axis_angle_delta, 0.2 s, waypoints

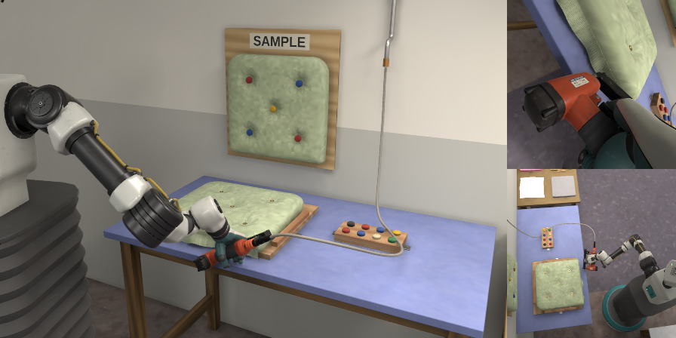R 281 -514 12, -18 -31 -93, 98 -5 -18, 25, tips 25 41 89, 16 115 120, 6 48 82, -11 43 77, -27 42 59. Base. Camera -934 -853 749, 92 21 -32, 22 -98 -1

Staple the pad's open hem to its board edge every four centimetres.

position: 0.1 0.1 0.2; rotation: 0.73 -0.60 -0.32 0.2; gripper: 0.9; thumb: -0.6 0.6 -1.1; index: -0.3 -0.6 0.2; middle: 0.0 -0.2 -1.4; ring: 0.1 -0.3 -2.3; little: 0.6 -1.0 0.1
base: 0.0 0.0 0.0
